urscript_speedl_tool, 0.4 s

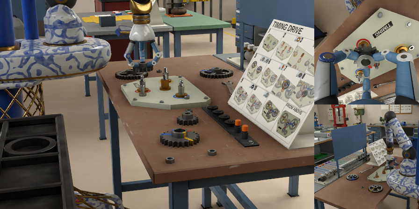R -57 350 1674, 0 100 1, 82 -1 58, 34, tips 0 -27 132, 20 12 131, -21 12 131. Base. Camera 452, -1 28 96, 100 3 0

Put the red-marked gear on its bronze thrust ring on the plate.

speedl(in_tool([-0.008, -0.015, 0.009, 0.00, 0.00, 0.00]), a=5)
rq_move(221)
set_thumb([0.000, 0.000, 0.000])
set_index([0.000, 0.000, 0.000])
set_middle([0.001, 0.004, 0.002])
set_base([0.000, 0.000, 0.000])
